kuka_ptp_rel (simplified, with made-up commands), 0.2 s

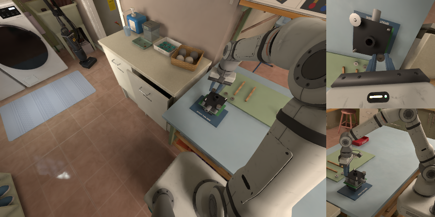R joints -35 22 103 0 55 -165, 480 291 132, 0 0 -100, -34 94 0, 24. Torso joints 489. Base. Camera -26 198 626, 38 37 -85, 69 -72 0

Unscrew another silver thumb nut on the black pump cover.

PTP_REL {A1 0.01, A2 0.15, A3 0.06, A4 0.01, A5 -0.18, A6 0.59}
GRIP(33.6)
